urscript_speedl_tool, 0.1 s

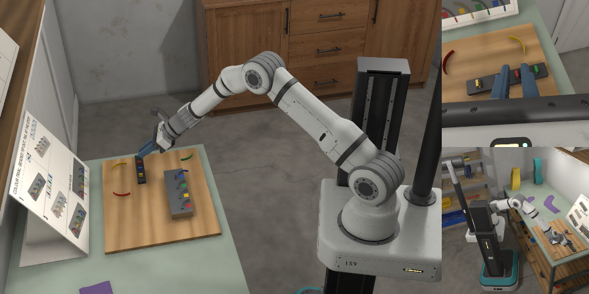R -304 1022 1439, -78 63 -2, -3 0 100, 16. Base. Camera 1877, -2 57 82, 100 4 0

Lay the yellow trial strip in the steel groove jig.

speedl(in_tool([0.046, 0.046, 0.128, -0.13, 0.01, 0.10]), a=5)
rq_move(219)
set_base([0.000, 0.000, 0.00])
